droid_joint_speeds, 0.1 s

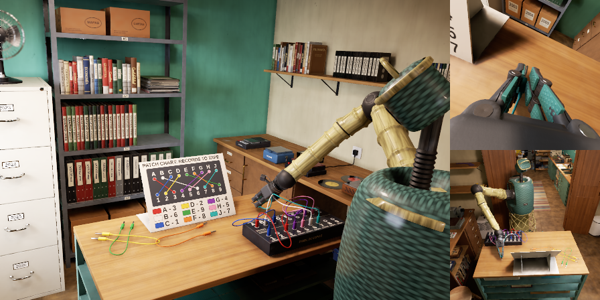R joints 135 42 8 107 -149 -23 -66, 836 -469 873, 70 -9 -71, -13 -99 0, 12. Torso joints 597. Camera -149 907 1575, 64 -72 -26, -74 -67 5

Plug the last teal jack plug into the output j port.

[0.40, -0.51, -0.47, -0.03, 0.62, 0.56, -0.12, 1.00, 0.028]
